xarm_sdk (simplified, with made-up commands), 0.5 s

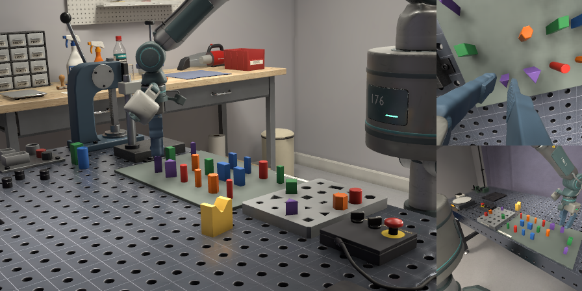R 688 -277 69, 0 0 -100, 30 95 0, 26. Base. Camera 1148 1090 425, -41 -88 -24, -90 43 -4
arm.set_servo_cartesian([687.5, -277.1, 68.7, -179.9, -0.1, 162.2])
arm.set_gripper_position(244)
base.move(0.0, 0.0, 0.0)

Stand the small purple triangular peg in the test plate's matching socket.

arm.set_servo_cartesian([687.2, -278.8, 42.9, -179.9, 0.0, 162.2])
base.move(0.3, -0.1, 0.0)
